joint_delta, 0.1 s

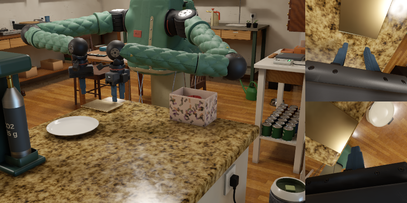R joints 86 28 -90 108 -94 87 -145, 699 28 61, 0 3 -100, 70 -71 -2, 0. L joints 66 52 -66 116 80 -99 -31, 698 238 62, 0 -3 -100, -100 1 0, 40. Torso joints 692. Camera 1833 1197 533, -78 -54 -32, -56 83 -3

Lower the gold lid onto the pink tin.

R498498497498497499498500 L497500498500496505501500
